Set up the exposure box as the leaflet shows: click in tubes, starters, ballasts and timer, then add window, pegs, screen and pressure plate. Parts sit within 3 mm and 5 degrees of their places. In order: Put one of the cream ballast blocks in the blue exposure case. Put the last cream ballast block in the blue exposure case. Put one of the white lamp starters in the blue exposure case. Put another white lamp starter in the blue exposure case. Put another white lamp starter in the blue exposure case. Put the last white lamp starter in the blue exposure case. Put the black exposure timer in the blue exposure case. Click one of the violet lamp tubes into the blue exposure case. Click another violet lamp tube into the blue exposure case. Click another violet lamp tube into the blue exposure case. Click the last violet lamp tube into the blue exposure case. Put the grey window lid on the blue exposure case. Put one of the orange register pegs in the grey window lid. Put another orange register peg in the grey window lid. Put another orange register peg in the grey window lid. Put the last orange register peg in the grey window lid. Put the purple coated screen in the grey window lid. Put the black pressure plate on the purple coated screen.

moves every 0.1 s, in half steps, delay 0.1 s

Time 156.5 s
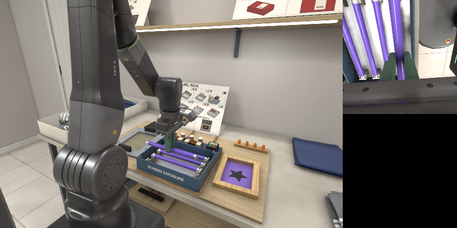C520 R498591398500600500451500413015e464457358

R500556500
R500558500
R500550500
R499538498
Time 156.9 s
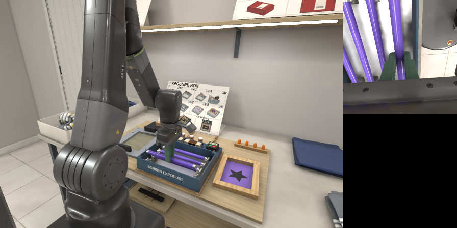C520 R498603398500600500451500413015e470462371

R499526498
R499520498
R499518498
R499522498
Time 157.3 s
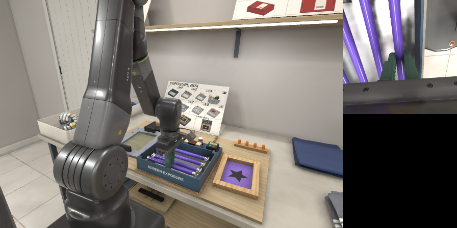C520 R498609398500600500451500413015e472464377

R500522500
R500516500
hold
hold
